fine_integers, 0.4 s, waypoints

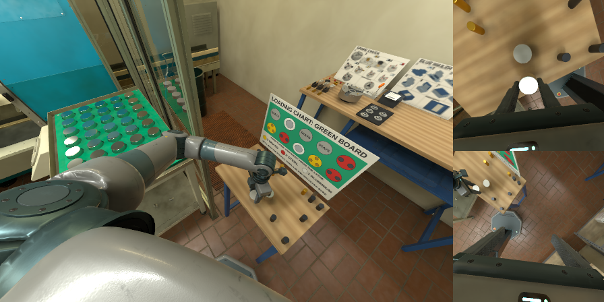R 333 -361 484, 0 0 -100, 0 -100 0, 128. L 468 46 60, 0 0 -100, -77 -63 0, 49. Base. Head 25 50. Camera 125 30 763, 58 27 -77, 42 -91 0
33294,-36088,48392,-31383,5,-11,12800,46758,4563,6012,-28387,13434,-65,4900,0,0,0,4368,8714

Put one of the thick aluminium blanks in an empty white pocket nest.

33295,-36105,48390,-31382,4,-11,12800,46672,4786,10082,-28386,13437,-46,3904,-18,-14,4,4370,8715
